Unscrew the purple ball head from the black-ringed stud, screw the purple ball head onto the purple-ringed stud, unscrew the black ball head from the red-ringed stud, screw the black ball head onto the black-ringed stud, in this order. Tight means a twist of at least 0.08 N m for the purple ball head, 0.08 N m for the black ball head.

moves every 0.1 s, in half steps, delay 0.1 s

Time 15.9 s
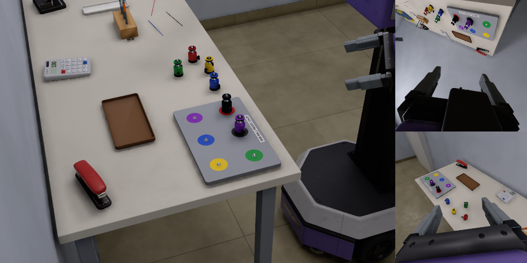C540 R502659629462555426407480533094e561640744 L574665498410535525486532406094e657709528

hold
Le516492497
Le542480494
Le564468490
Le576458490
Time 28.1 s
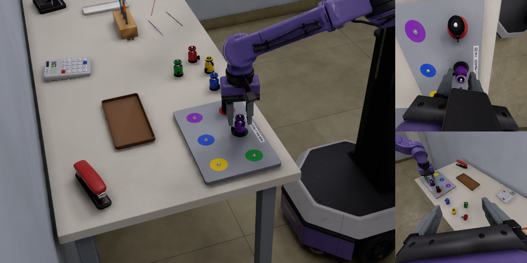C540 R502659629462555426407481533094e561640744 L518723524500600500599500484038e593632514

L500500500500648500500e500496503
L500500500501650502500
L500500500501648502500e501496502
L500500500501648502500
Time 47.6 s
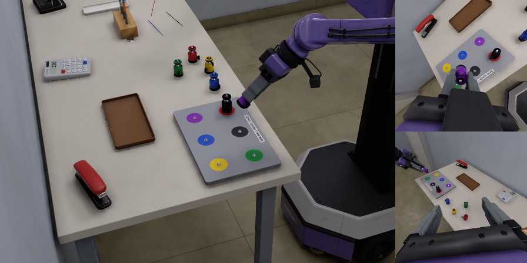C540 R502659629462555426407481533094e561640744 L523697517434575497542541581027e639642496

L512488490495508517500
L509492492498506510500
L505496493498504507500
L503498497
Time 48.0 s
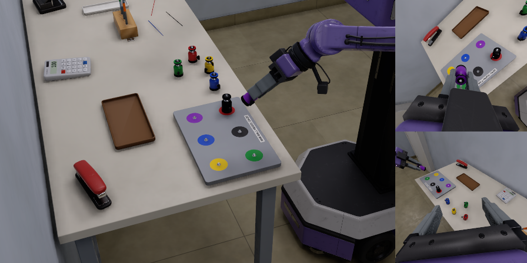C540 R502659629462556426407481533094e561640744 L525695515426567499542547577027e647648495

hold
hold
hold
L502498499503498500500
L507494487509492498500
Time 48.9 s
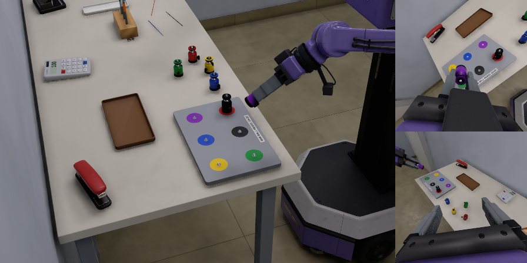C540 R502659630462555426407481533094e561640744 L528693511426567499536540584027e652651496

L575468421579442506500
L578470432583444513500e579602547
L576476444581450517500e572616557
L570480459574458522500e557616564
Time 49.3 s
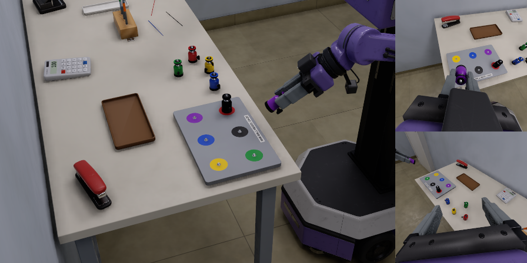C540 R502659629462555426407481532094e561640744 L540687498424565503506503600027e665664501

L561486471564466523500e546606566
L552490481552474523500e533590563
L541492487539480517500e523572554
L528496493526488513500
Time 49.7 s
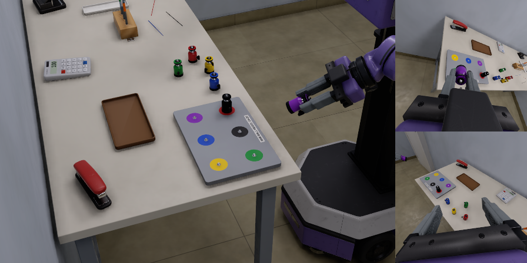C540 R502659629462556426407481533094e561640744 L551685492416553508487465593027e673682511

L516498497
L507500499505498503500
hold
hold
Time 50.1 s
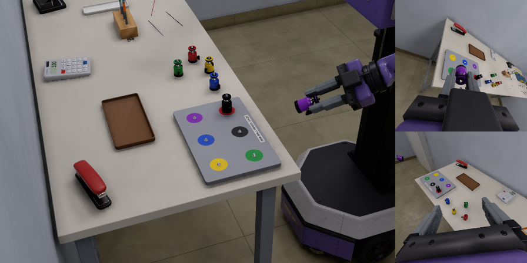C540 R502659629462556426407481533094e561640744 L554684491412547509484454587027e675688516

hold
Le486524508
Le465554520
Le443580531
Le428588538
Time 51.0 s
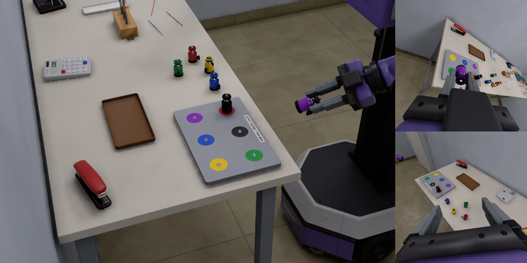C540 R502659629462556426407481533094e561640744 L554684491412547509484454587027e661705524

Le397552547
Le404540544
hold
hold
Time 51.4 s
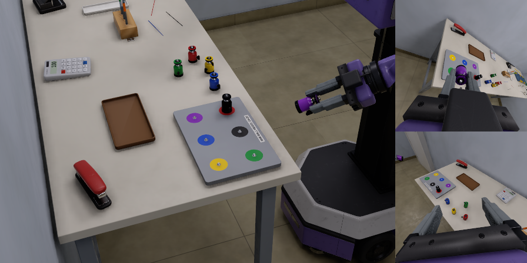C540 R502659629462556426408481533094e561640744 L554684491412547509484454587027e645715532

hold
hold
hold
hold
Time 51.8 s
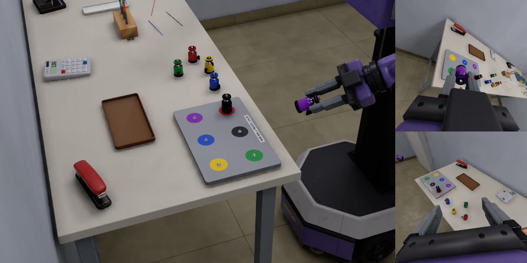C540 R502659629462556426407480533094e561640744 L554684491412547509484454587027e641716534

L486500499500498500500
L468500495498498501500
L440500492495496504500
L416502491491494505500
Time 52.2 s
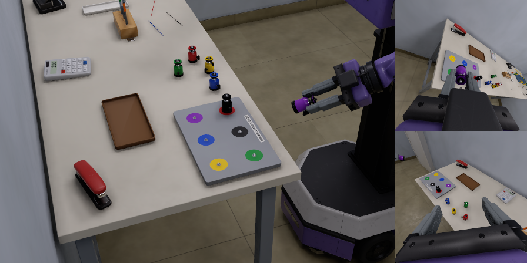C540 R502659630462555426407480533094e561640744 L551684491412547508484454587027e640716533

L391504493489492506500e416500514
L374504494487490506500e366500547
L364504497488488507500e325492585
L358502502487488506500e312476605
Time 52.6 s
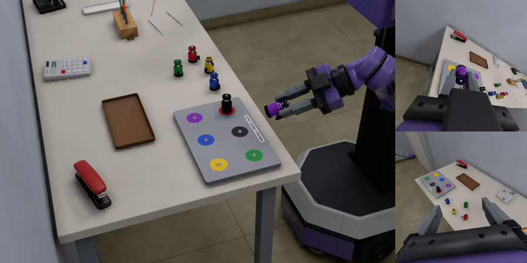C540 R502659629462556426408480533094e561640744 L534685489411545502481458589027e627716535

L355500509487490506500e332460607
L355500514487490506500e354444602
L359500516487490506500e371432601
L359502519487488506500e389426592
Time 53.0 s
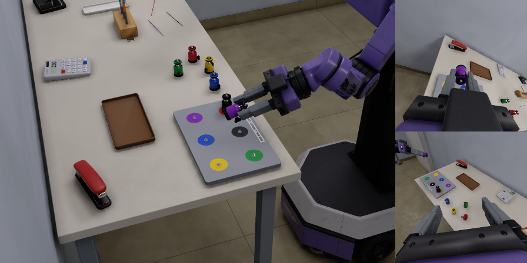C540 R502659630462556426408481533094e561640744 L508686490409541493477464591027e594708555

L358502522485488504500e414430572
L358502525485488504500e435438550
L361502525485490507500e448442531
L362502524485490507500e454442519
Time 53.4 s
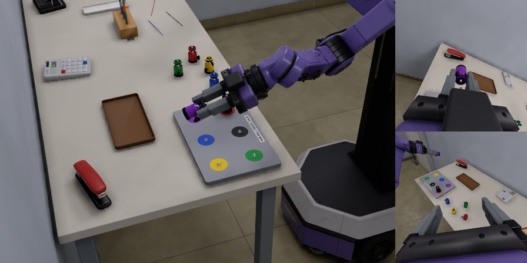C540 R502659630462556426408481533094e561640744 L488686493409538486473470592027e584699563

L364502525486490508500e456440510
L365502527487488506500e455430505
L372500529488490507500e456422500
L383500527489490506500e460416491
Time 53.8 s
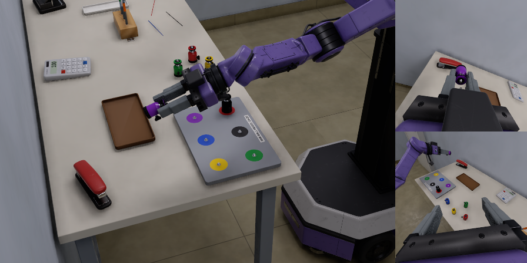C540 R502659629462556426408480533094e561640744 L466687496408534478469476592027e576689565

L403500527491492505500e467422485
L425498522493494503500e474430480
L447498517494496502500e482446481
L463498512e491460482
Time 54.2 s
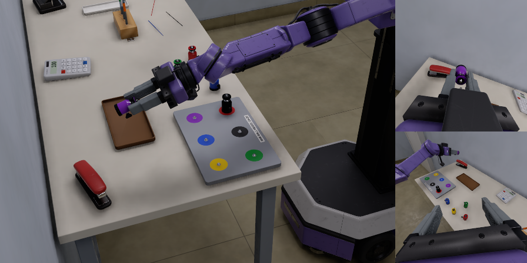C540 R502659630462555426407481533094e561640744 L450687500409530473466480592027e570676562

L478498508497498503500e493476488
hold
L496498501
hold
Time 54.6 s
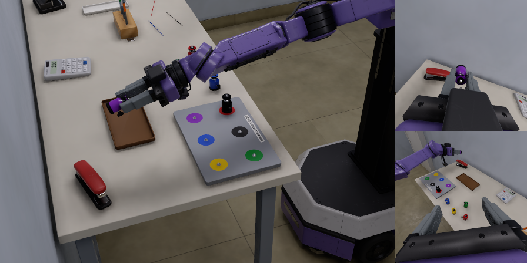C540 R502659630462556426407481533094e561640744 L446687501409529471465481592027e568671560

hold
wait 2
Le493480508
Le490466513
Le486456514
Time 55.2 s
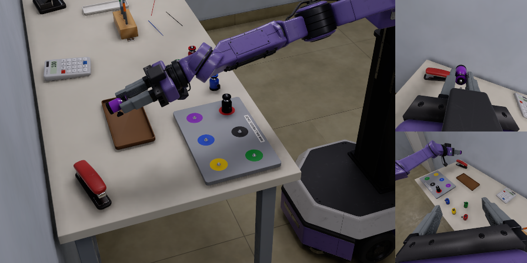C540 R502659629462556426407481533094e561640744 L446687501409528471465481592027e568671560

Le491458515
Le492456509
L501500502e490454503
Le492452499
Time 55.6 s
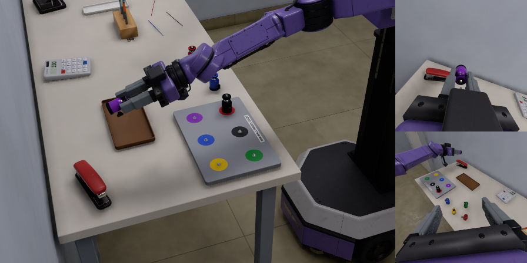C540 R502659630462555426407481533094e561640744 L446687501408528471465481592027e566662562

Le493454495
L501500502e495456491
Re500498500 Le499454486
Re499498498 Le501456482
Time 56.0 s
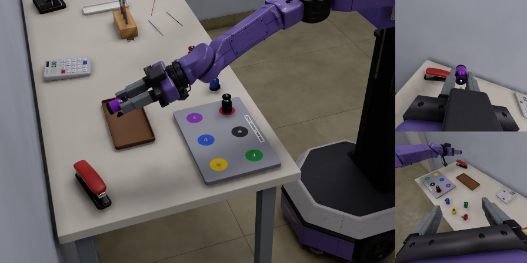C540 R502659630462556426407481533094e561640744 L446687501408528471465481592027e566656562

Re500498500 L500500503e502458477
Le504460473
Le506464472
Le506468469
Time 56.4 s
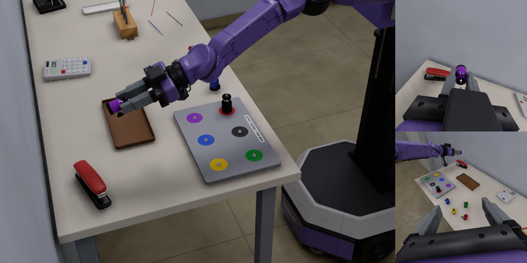C540 R502659629462556426407481533094e561640744 L446687501409528471465481592027e566650558

Le507472471
Le509474467
hold
Le509482467
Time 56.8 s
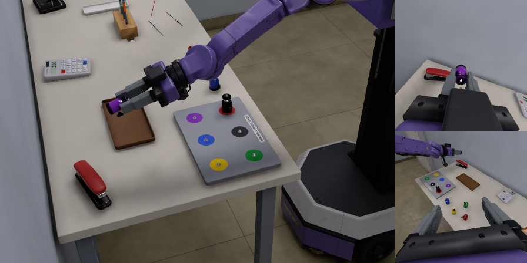C540 R502659630462555426407481533094e561640744 L446687501409528471465481592027e567644552

Le508486465
hold
hold
L501498502
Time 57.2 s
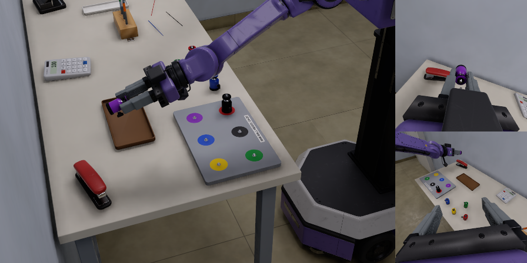C540 R502659630462555426407481533094e561640744 L446687501409528471465481592027e568642549

hold
hold
hold
L503500500509496498500
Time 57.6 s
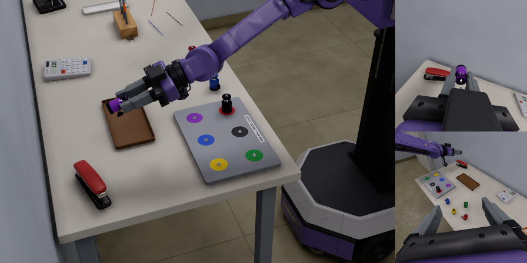C540 R502659630462555426407481533094e561640744 L446687501409528471465481592027e569642548

L504502499517490496500
L510506500533480494500
L517512502545472489500
L523516507557462488500
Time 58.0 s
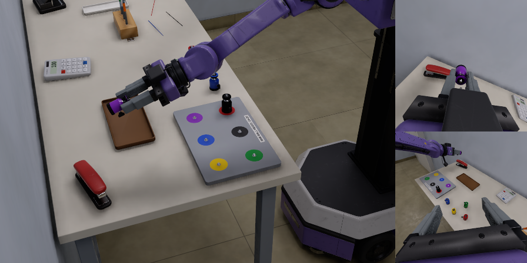C540 R502659629462556426407481533094e561640744 L446687501410532470461474588027e569641548

L530522512566454486500
L535524521570450485500
L540526527571448483500
L545528536569446483500
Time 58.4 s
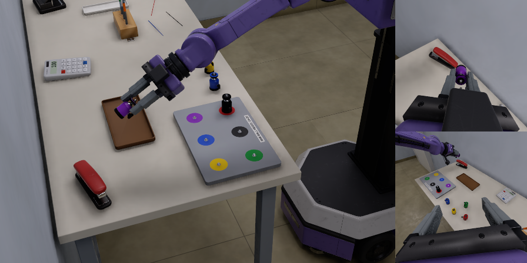C540 R502659629462556426407481533094e561640744 L451691502421550464440451563027e569637550

L548528541566444480500
L553530547565444478500
L555530556562444478500
L559532560558442476500
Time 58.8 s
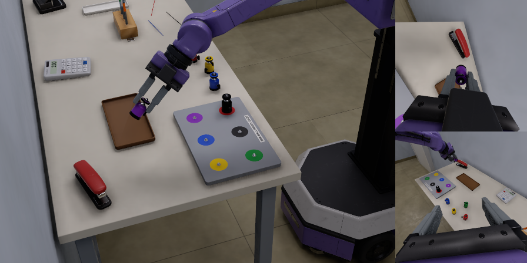C540 R502659629462556426407481533094e561640744 L458696509439571465421442520027e569634553

L561536566555442473500
L564538569553442473500
L566542572550442470500
L569546576546444468500
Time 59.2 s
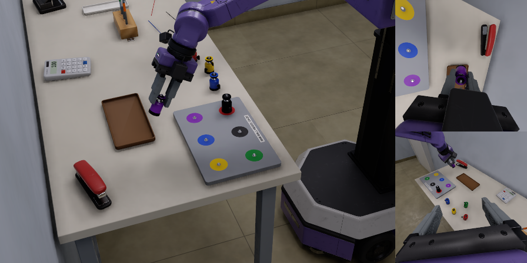C540 R502659630462556426407481533094e561640744 L468701519459588475415453476027e569633555

L570548577542446466500
L566552572536450465500
L561554569530454468500
L551554557524462473500
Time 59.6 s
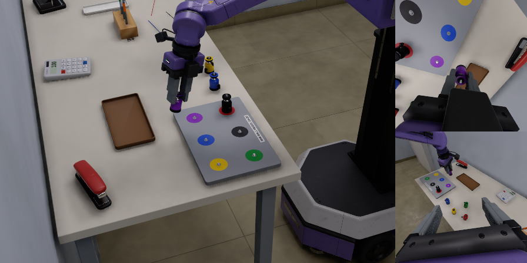C540 R502659630462556426407481533094e561640744 L479709531482598488422478441027e568635556

L542552546518470478500
L529544530512480483500
L520538522508488488500
L512528511505494493500
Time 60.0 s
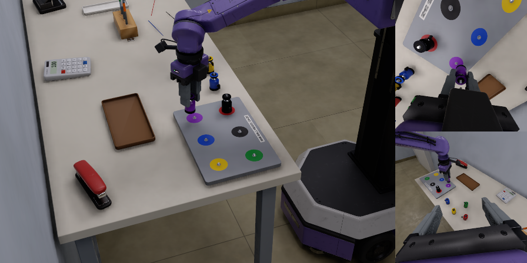C540 R502659630462556426407481533094e561640744 L486717539497600498433496426027e567639557

L508522507
L504512502502498499500
hold
L500502500
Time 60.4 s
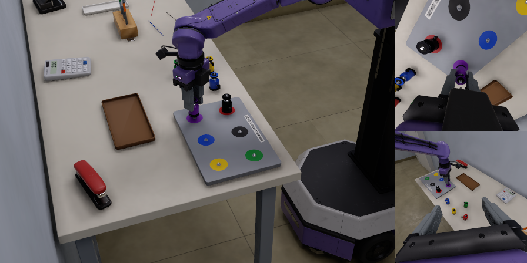C540 R502659629462556426407481533094e561640744 L488721541500600500435500424027e567642557

hold
hold
hold
L500504500
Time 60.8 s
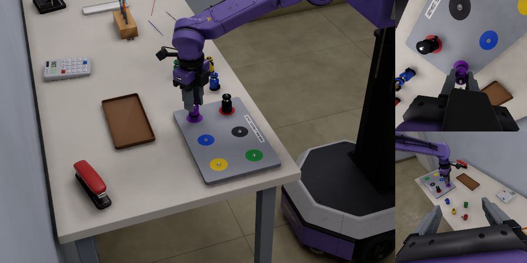C540 R502659629462556426407481533094e561640744 L488721541500600501435500424027e567643556

L501508502
L501512502
L500510500
L500510500
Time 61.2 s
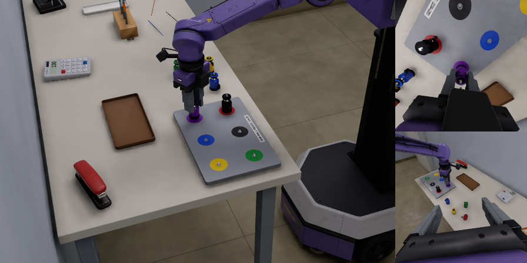C540 R502659630462556426407481533094e561640744 L488723541500600500435500424027e567643557

L500506500500508500500
L500506500500546500500
L500506500500590500500
L500506500500624500500
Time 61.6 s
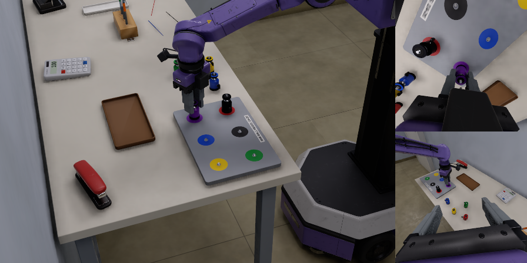C540 R502659630462555426407480533094e561640744 L488723541500600500421500438027e567645556

L500506500500640500500
L500506500500644500500
L500506500500646500500
L500506500500646500500
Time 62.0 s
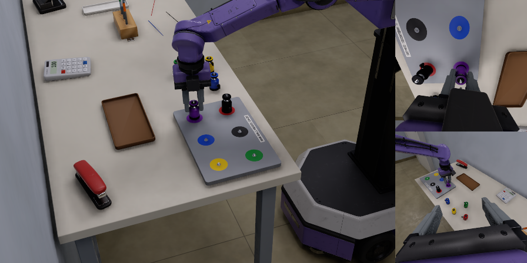C540 R502659630462555426407481533094e561640744 L488723541500600500400500502027e567645555

L500506500500648500500
L500506500500648500500
L500506500500646500500
L500506500502646499500
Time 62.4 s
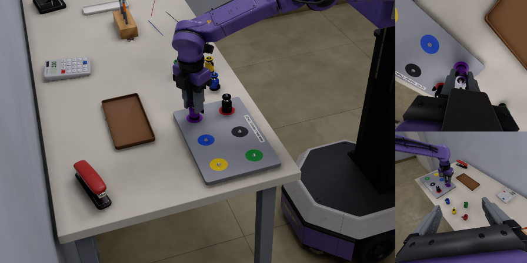C540 R502659630462555426407480533094e561640744 L488723541500600499441500581027e567645553

L500506500502646499500
L500506500502648499500
L500506500500648500500
L500504500500646500500
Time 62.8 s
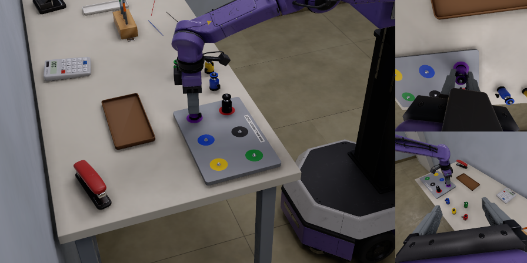C540 R502659630462555426407480533094e561640744 L488723541500600500519500598027e567645552

L500504500500646500500
L500504500500646500500
L500504500500648500500
L500504500500648500500
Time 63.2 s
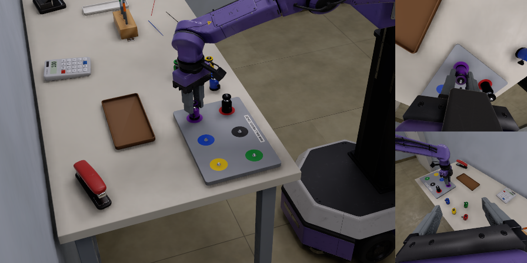C540 R502659630462555426407481533094e561640744 L488724541500600500579500562027e568645551

L500502500500648500500
L500502500500646500500
L500502500500646500500
L500502500500646500500
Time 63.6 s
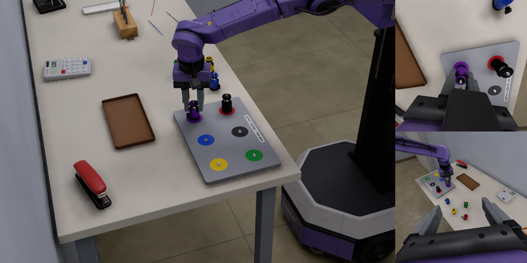C540 R502659630462555426407481533094e561640744 L488724541500600500599500484027e568646549

L500502500500638500500
L500500500500600500500
L500500500500556500500
hold
